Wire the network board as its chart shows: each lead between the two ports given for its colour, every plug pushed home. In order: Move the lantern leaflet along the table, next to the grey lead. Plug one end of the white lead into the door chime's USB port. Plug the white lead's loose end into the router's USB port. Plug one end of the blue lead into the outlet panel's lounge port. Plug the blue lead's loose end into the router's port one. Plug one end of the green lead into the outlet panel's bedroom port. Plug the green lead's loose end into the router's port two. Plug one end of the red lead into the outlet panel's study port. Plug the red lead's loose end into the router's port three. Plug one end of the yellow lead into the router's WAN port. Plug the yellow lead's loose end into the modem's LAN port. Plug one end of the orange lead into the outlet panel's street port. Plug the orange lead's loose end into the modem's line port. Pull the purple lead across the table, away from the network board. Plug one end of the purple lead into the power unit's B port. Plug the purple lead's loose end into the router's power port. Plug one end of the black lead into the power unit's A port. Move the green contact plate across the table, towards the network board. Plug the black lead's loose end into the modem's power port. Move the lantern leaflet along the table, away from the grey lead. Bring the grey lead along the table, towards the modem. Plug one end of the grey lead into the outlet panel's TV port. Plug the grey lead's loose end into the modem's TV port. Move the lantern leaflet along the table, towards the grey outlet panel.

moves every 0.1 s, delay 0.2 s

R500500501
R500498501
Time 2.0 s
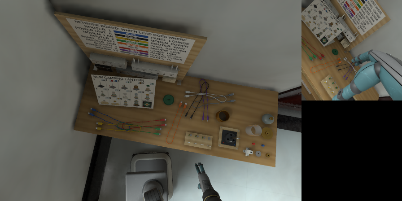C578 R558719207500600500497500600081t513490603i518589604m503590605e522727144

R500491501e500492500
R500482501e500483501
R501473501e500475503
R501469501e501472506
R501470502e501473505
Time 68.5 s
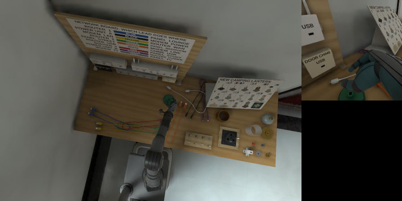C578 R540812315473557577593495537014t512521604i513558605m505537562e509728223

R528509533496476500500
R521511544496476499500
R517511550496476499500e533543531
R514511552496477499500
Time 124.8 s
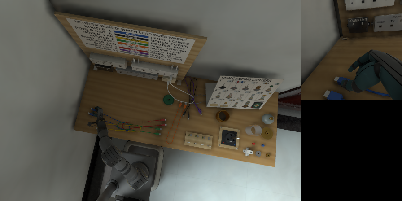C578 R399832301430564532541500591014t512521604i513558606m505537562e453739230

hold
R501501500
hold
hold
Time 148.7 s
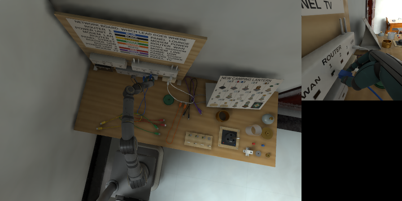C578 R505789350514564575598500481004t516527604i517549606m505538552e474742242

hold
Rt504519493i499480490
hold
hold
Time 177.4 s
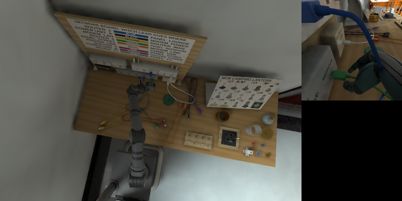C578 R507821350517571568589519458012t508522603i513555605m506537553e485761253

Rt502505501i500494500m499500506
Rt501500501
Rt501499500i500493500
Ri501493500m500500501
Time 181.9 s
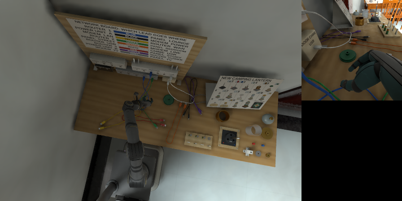C578 R501814318518571568588519457015t513520605i513559605m505536562e484734235

R493459459
R495452472
R498462485
hold
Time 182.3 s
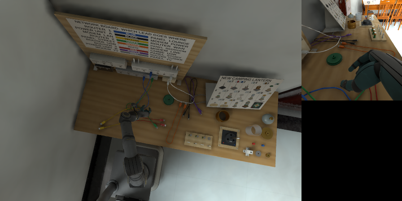C578 R498805301518571568588519457015t513520605i513559605m505536562e482724220

hold
hold
R501499501
hold
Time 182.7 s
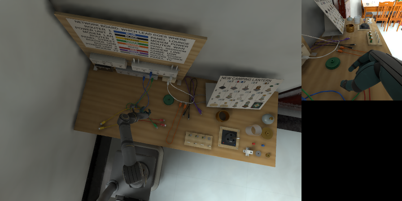C578 R497797298518572567588519457015t513520605i513559605m505536562e482720212

B500504500
B500515500
B500531500
B500547500
B499557500
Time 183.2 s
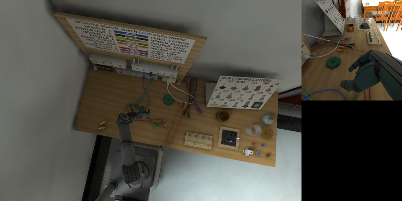C578 R495797299518572567588519457015t513520605i513559605m505536562e480721212

B499560500
B499556500
B500547500
B500534500
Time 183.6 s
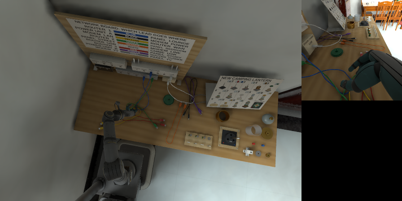C578 R472797303518572567588518457015t513520605i513559605m505536562e460721216

B500517500
hold
hold
R501500500
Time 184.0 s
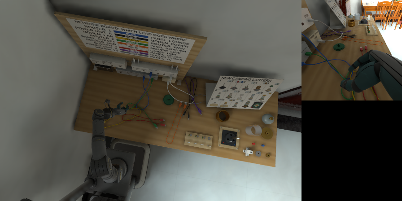C578 R460797305518572567588518457015t513520605i513559605m505536562e446720219

hold
hold
hold
R506503496500508499500
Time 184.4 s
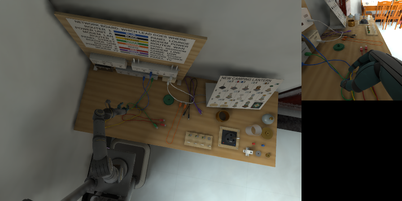C578 R461797305518572567588518457015t513520605i513559605m505536562e446721219

R512506493500515498500
R516509490500522497500
R518510489500524497500
R518510489499524497500
R519510489499524497500
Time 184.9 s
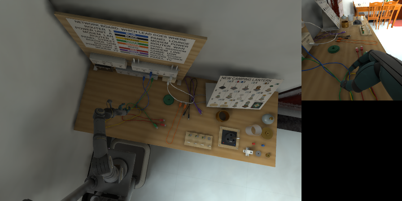C578 R464799303528571564582517446015t513520605i513559605m505536562e446722222

R519510489499524497500
R519510489499524497500
R519510489499524497500
R519510490499524497500
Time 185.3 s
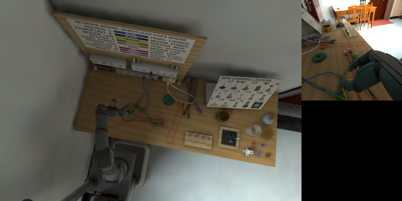C578 R471802299547571553565514425015t513520605i513559605m505536562e446725229

R518510490498524497500
R519510490498524497500
R519510490498524497500
R520510490498524498500
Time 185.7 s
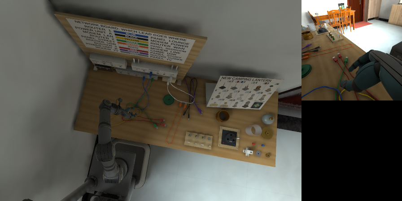C578 R477806295562569537542511410015t513520605i513559605m505536562e447729236

R520510490498524498500
R520510490497524498500
R520510490497524498500
R520510490497524498500
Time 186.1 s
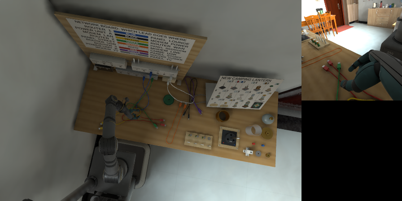C578 R484809291571568517516508402015t513520605i513559605m505536562e450735243

R521510490498524499500
R521510490497524499500
R521511490497524499500
R522513489497524499500
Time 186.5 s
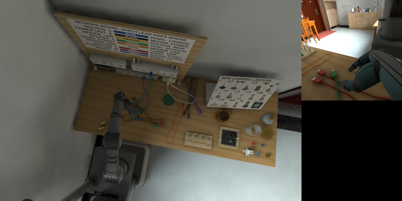C578 R490812287574567494488505401015t513520605i513559605m505536562e454742249

R523516488497524499500
R524521488497522499500
R522530488498518500500
R520537489498512500500
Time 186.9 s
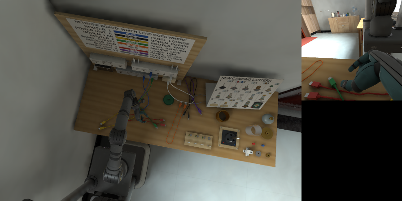C578 R497816282570565472461502408015t513520605i513559605m505536562e460750253

R513531492
R507518496
hold
hold
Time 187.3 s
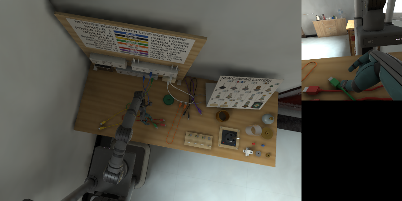C578 R504827278564564458446499416015t513520605i513559605m505536562e466760257

hold
R511505495501501500500
R521511489501502500500
R526517486500503500500
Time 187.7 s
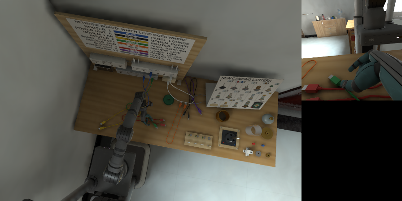C578 R504828278564564458446500416015t513520605i513559605m505536562e466761257

R523518488
R515517492
R508514496
R503510498
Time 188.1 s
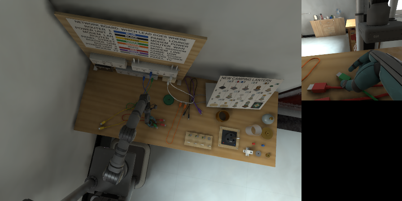C578 R511834274563564457444500417015t513520605i513559605m505536562e470763256

hold
hold
Rt499499500
hold
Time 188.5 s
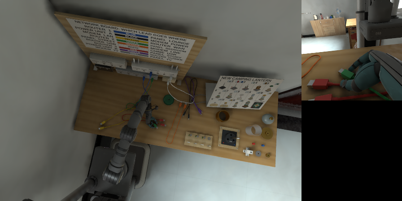C578 R513837273563564457444500417015t514520605i513559605m505536562e471765257

Rt498499500
Rt499505500i500496500
hold
Rt499505500i500496500
Rt499505500i500495500
Rt499506500
Ri500495500
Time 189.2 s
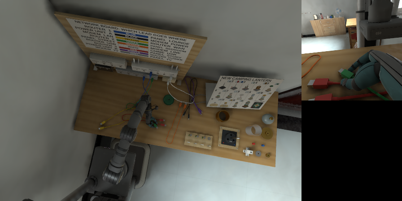C578 R513837273563564457444500417010t514523605i513556605m505536562e471765257

Rt498507499i499501500
Ri500501500
Rt499511497i502491498m500500499
Rt500517494i503482494m500500497
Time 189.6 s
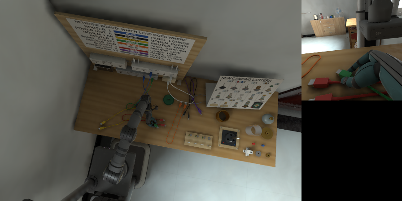C578 R513837273563564457444500417006t515526605i513553606m505536562e471765257

Rt501522491i504477491
Rm500500497
Rm500500497
hold
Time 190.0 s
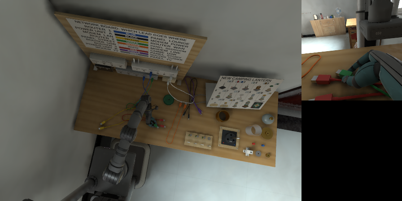C578 R513837273563564457444500417003t515529605i513552606m505537560e471765257

Rm500500497
hold
R500492500
R500479500m500500498
R501464504500496500500
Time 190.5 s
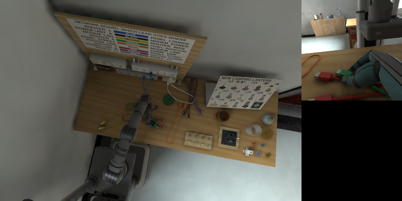C578 R513837273563564457444500417002t515529605i513552606m505537556e471765257

R502454512500490500500
R503454519500483500500m500501498
R504459524500478500500
R505466525500476500500
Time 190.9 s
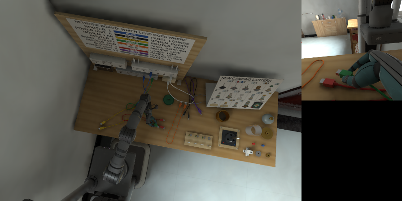C578 R513830274564564458445500416002t515529605i513552606m506537554e470759255

R504470526500475500500
R502472524500475500500
R500472522500475500500
R497472519500475500500
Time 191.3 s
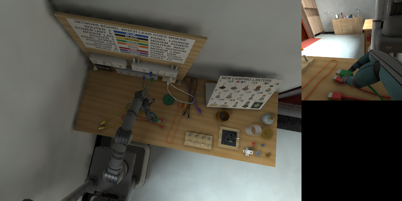C578 R515815283573565477470500405003t515529605i513552606m506538553e465752253

R494471516500475499500
R490470512500475499500
R487468508500475500500
R485469506500475500500
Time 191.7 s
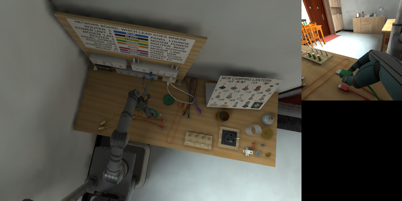C578 R514806291576565499499500400003t515529605i513552606m506538553e461744249

R485471507500475500500
R487475510500475500500
R491479515500476500500
R496484519500476500500
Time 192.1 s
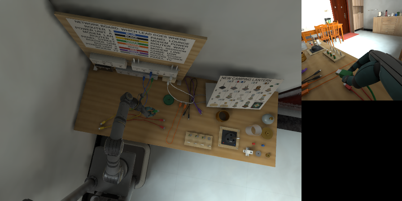C578 R510796294574564521528500404003t515529605i513552606m506538553e456733240

R500488524500476500500
R503492528500475500500
R505496532500475500500
R507498535500475500500
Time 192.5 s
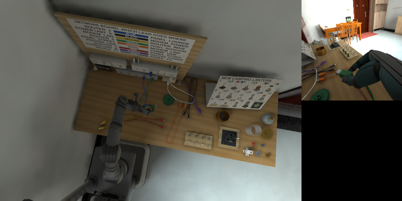C578 R507790301565564541553500415003t515529605i513552606m506538553e454728233

R509500537500475500500
R510500537501475501500
R510500537501475501500
R510500538501475501500
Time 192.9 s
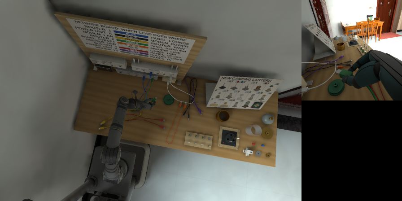C578 R508789312551565557575499434003t515530605i513552606m506538553e455727232

R510500539500475500500
R511500544500475500500
R513500550500476500500
R513499553501480500500
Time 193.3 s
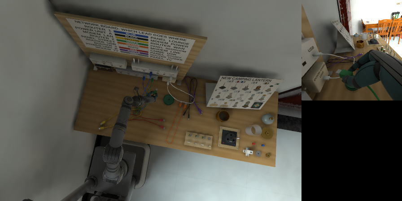C578 R511789325532565569590500457003t515530605i513552606m506538553e458728233

R512499551
R509499539
R505500524
hold
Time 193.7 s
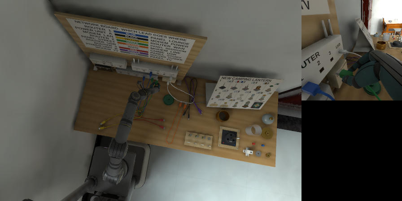C578 R514789342516565574598500480003t515530605i513552606m506538553e463734239

hold
hold
hold
hold
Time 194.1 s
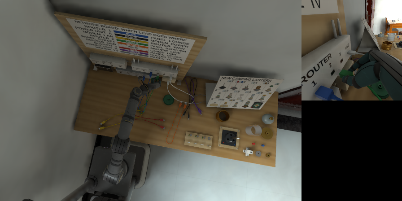C578 R516789348515565575598500481003t515530605i513552606m506538553e464738243

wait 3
R500499501500494496500
R499499502499490493500e494496498
R499499502499490493500
hold
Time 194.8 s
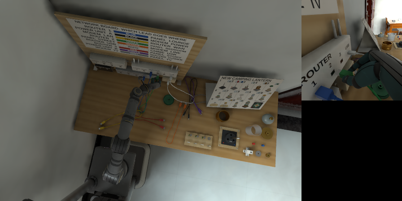C578 R516789348515564575598499482003t515530605i513552606m506538553e464738243

hold
hold
hold
hold
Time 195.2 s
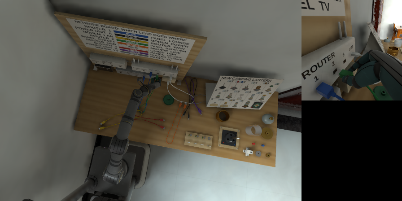C578 R515789349512564576599493490003t515530605i513552606m506538553e463737243

R501500502
R501500503
R501500504
R501500504
R501500504
R501500504
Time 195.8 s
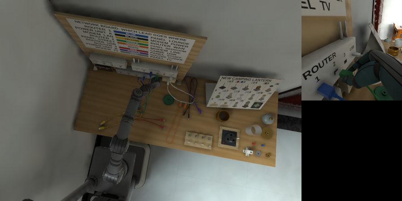C578 R515789349512564576599493490003t515530605i513552606m506538553e463738243

R501500504
hold
hold
R500500502
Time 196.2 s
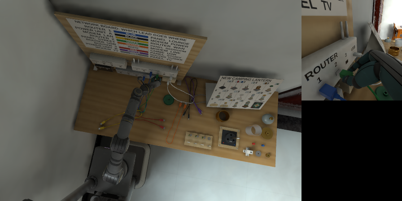C578 R515789351512564576599493490003t514530605i513552606m506538553e463739244

hold
hold
hold
R501501503t503523490i505476489
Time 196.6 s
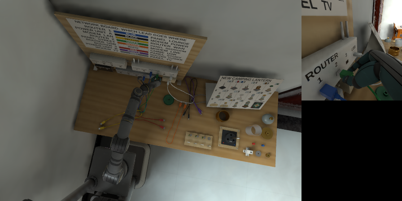C578 R515789351512564576599493490003t514530605i513552606m506538553e464739244

R500501505t503524490i505475489
R500502507t503524489
R500501507
R500501506
hold
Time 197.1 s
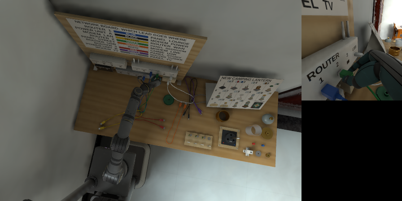C578 R515789352512564576599493490003t514530604i513552606m506538553e464740245

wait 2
R501501502t501512496i502487496
R502500500t501500500i500499500
R502501497t500499500i500501500
R502502495t500499500i500501500
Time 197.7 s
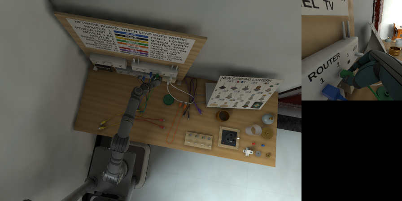C578 R516789352512564576599493490003t514530604i513553606m506538553e464740245

R501503490t500499500i500502500
R500503487t500498500i500502500
R500502489t499495499i500503499m500499504
Rt499495499i500501499m500499503
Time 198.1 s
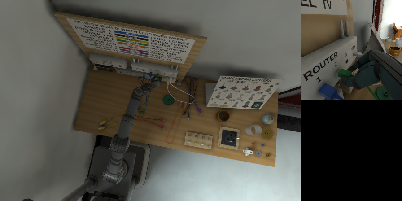C578 R516790350512564576599493490007t514527605i513555606m506538553e464739244

Rt499497500m500499506
hold
hold
Rm500501503
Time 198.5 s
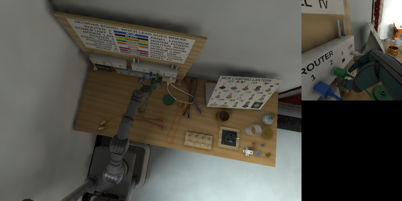C578 R516790348512564576599493490012t513522604i513556605m506536558e463737243

R500500500m500500502
hold
Rt499505500i500496500m500500502
hold
Rt500505500i500496500
Rt500505500i500495500
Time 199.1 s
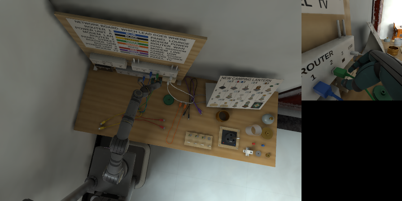C578 R516790348512564576599493490011t513523605i513556605m506536561e463737243

Rt500505500
Rt500505500i501495500
Rt500505500i500500499
Rt500506500i500501500
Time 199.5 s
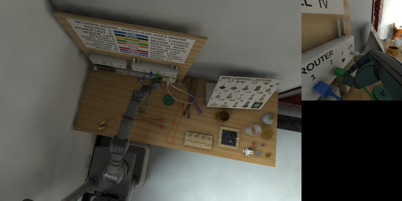C578 R516790348512564576599493490002t512529605i513551606m506537562e463737243

Rt501506498i501493498m500500499
Rt502512495i502486496m500500497
Rt503516492i504481493
Rt502516493i503483493m500500497
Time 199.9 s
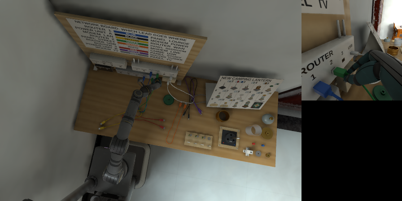C578 R516790348512564576599493490000t512533605i513550605m506537562e463737243

Rm500500497
Ri496487494
Rm500500497
hold
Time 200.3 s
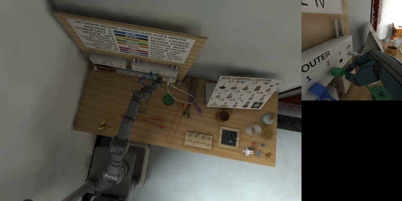C578 R517790347513564576599493489000t512539602i519544605m506537559e463737242

R496498506m500500497
R495498509
R494498511m500500498
R494499512i495490495m500501498
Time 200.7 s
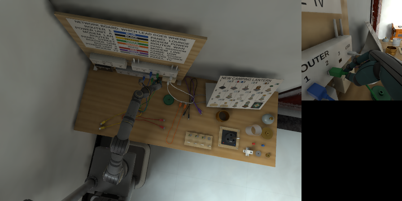C578 R517791347513565575599493489000t513539602i522543604m506537556e463737242

R494501514
R495502514
R495502515
R495502515t505508497i499491495
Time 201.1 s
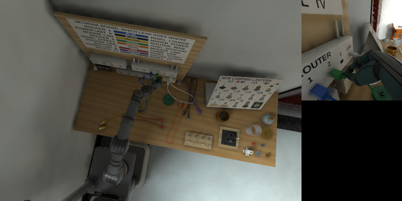C578 R517790348513564576599493489000t510542601i518539602m506538553e463738243

R493502514
R493502514
hold
hold
